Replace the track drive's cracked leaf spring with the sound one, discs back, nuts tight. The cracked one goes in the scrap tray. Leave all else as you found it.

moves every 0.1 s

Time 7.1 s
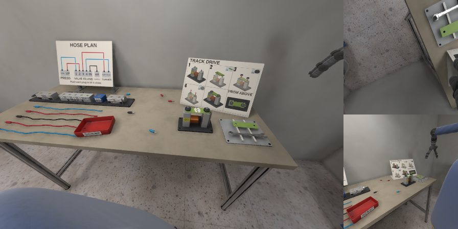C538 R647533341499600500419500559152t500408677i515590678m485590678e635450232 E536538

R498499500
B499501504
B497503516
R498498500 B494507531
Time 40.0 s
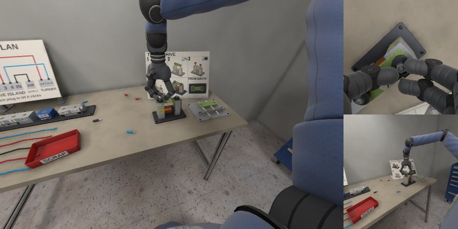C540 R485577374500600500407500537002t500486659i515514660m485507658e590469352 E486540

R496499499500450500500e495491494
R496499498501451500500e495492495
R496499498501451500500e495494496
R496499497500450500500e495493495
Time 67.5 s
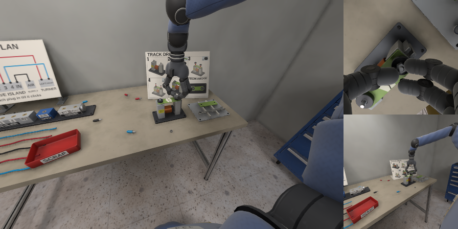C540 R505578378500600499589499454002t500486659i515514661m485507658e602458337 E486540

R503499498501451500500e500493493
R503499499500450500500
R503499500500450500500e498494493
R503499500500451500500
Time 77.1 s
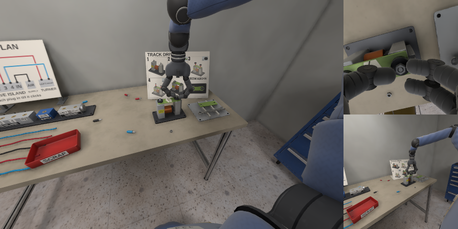C540 R506578378500600500599500489012t500482658i515516660m485516660e605462339 E486540

R496499499500550500500e501509508
R497499500500549500500e501509508
R497499501500549500500
R497499501500549500500e499504504
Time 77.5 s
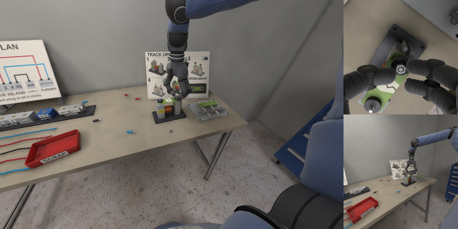C540 R505578378500600500567500426012t500482658i515516660m485516660e605465342 E486540

R498499501500548500500e498500501
R497498501500546500500
R498499502500546500500e502508506
R500500503500548500500
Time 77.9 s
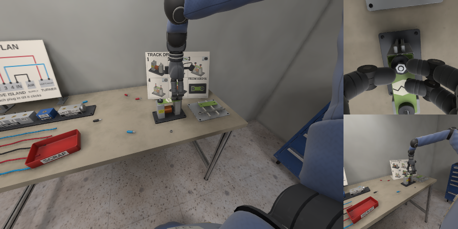C540 R504578379500600499505499400012t500482658i515516660m485516660e604466344 E486540

R500498502500549500500e503508506
R500498501500549500500
R500499501500549500500e503509506
R501499501500550500500
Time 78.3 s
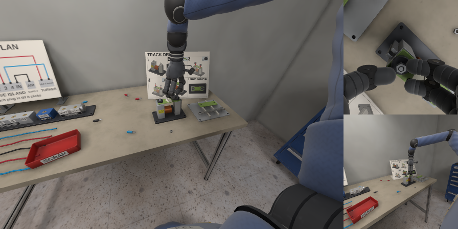C540 R504578381500600499438499422012t500482658i515516660m485516660e605469346 E486540

R501498501501550500500e504509505
R502499501500549500500
R502499500500549500500e504508504
R503499499500549500500
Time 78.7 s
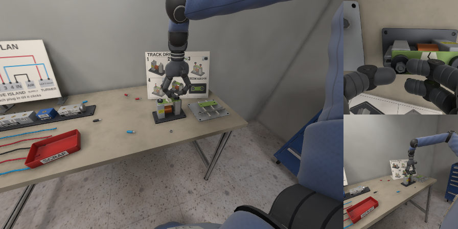C540 R505578381500600499402500482012t500482658i515516660m485516660e607472347 E486540

R503498498500549500500e505507503
R502499498500549500500
R502499498500550500500e504508504
R502499497500550500500
